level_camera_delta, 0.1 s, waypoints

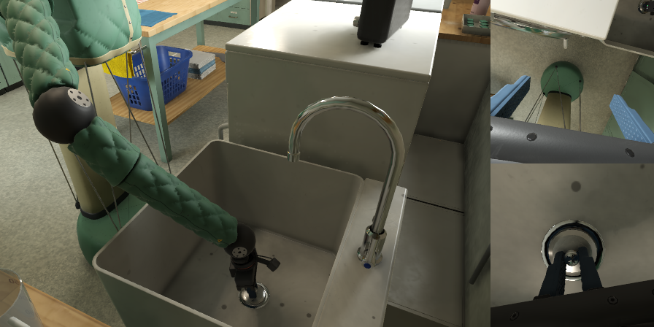R 18 934 656, 18 98 -2, -12 0 -99, 19. L -101 223 1152, 0 100 0, -42 0 -91, 110. Camera 1507, 0 59 81, 100 0 0

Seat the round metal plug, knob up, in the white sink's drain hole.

R500510500499500501481 L501500500
